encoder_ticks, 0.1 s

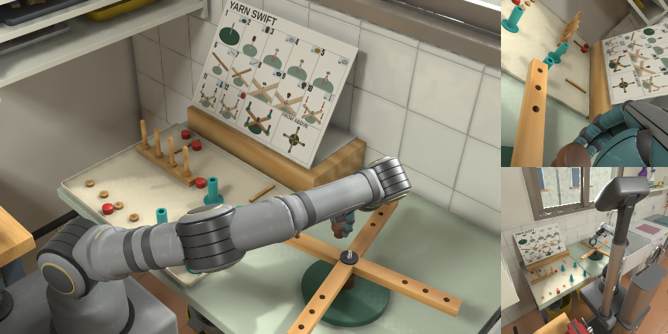R joints 70 62 68 63 -18 80 -85, 499 -212 160, 1 1 -100, 42 91 1, 26, tips 13 18 105, 18 58 106, 4 56 105. Torso joints 579. Base. Camera -265 -717 991, 57 56 -61, 70 -72 0
2848,2754,2826,2766,1844,2953,1086,26,13,18,105,18,58,106,4,56,105,579,0,0,2048

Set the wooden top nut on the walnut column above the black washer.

2846,2777,2810,2693,1837,3004,1046,12,15,33,101,18,47,103,3,53,104,579,0,0,2048
